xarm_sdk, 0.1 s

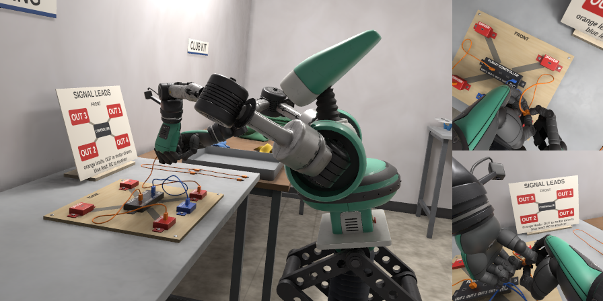R 535 22 120, 38 59 -71, 89 -44 11, 3, tips 18 34 106, 18 58 107, 7 45 62, -10 42 56, -22 42 51. L 528 15 123, -23 -71 -67, -34 -59 73, 1, tips 17 -35 106, 19 -57 109, 6 -44 74, -10 -40 66, -21 -39 60. Base. Camera 46 1324 419, 24 -95 -19, -96 -26 8
right.set_servo_cartesian([534.5, 22.3, 120.2, 170.9, -43.9, 70.2])
right.set_gripper_position(22)
right.move_thumb(17.7, 34.4, 105.9)
right.move_index(18.3, 58.4, 107.4)
right.move_middle(6.6, 45.4, 62.4)
right.move_ring(-10.4, 42.4, 55.8)
right.move_little(-21.8, 41.7, 50.5)
left.set_servo_cartesian([527.8, 15.2, 123.3, 132.5, -6.2, -23.6])
left.set_gripper_position(5)
left.move_thumb(17.3, -34.6, 106.4)
left.move_index(18.8, -56.6, 108.5)
left.move_middle(6.4, -43.8, 74.4)
left.move_ring(-9.7, -39.8, 66.4)
left.move_little(-21.4, -38.8, 59.9)
base.move(0.0, 0.0, 0.0)

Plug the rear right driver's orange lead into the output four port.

right.set_servo_cartesian([534.5, 22.6, 120.0, 171.0, -43.9, 70.2])
right.set_gripper_position(0)
right.move_thumb(17.9, 41.2, 102.5)
right.move_index(19.6, 52.1, 104.6)
right.move_middle(6.6, 44.6, 63.2)
right.move_ring(-10.6, 42.7, 55.5)
right.move_little(-21.4, 41.7, 50.5)
left.set_servo_cartesian([527.7, 15.0, 123.4, 132.4, -6.2, -23.6])
left.move_thumb(17.3, -37.6, 106.4)
left.move_index(18.6, -57.5, 107.3)
left.move_middle(6.5, -44.0, 75.1)
left.move_little(-21.2, -38.7, 59.9)
